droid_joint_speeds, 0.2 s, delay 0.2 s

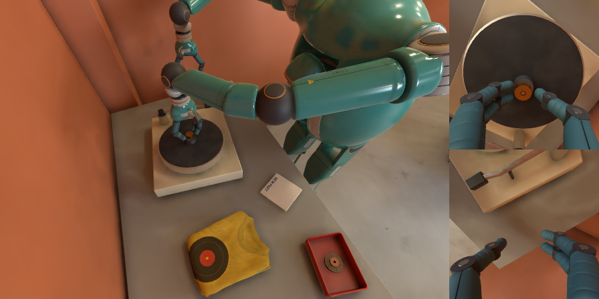R joints 63 88 -56 107 92 -82 66, 421 -390 921, 0 -1 -100, 86 -51 0, 56, tips 0 -37 146, 12 36 147, -12 35 147. L joints 93 7 -68 49 -103 87 81, 522 -91 876, 0 0 -100, 93 37 0, 34, tips 0 26 145, 12 -25 146, -12 -25 146. Torso joints 473. Base. Camera 573 471 1447, -19 -60 -78, -93 37 -5

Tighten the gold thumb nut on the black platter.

[0.00, 0.00, 0.00, 0.00, 0.00, 0.00, 0.00, 0.56, 0.000, 0.000, 0.000, 0.000, 0.000, 0.000, 0.000, 0.000, 0.000, -0.04, -0.01, 0.08, 0.02, -0.10, 0.05, 2.15, 0.78, 0.000, -0.006, 0.000, 0.000, 0.011, 0.000, 0.000, 0.011, 0.000, 0.000, 0.000, 0.000, 0.00]
